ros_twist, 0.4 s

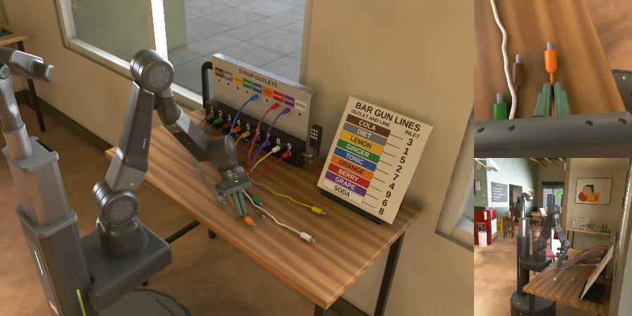R 380 -244 18, -11 -49 -87, -98 21 0, 5. Base. Camera -513 -1095 1061, 59 58 -56, 70 -72 0

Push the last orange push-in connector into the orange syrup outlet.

twist: {linear: {x: 0.001, y: -0.001, z: 0.002}, angular: {x: 0.00, y: 0.00, z: 0.00}}
gripper: {position: 0.027}
cmd_vel: {linear: {x: 0.000, y: 0.000}, angular: {z: 0.000}}
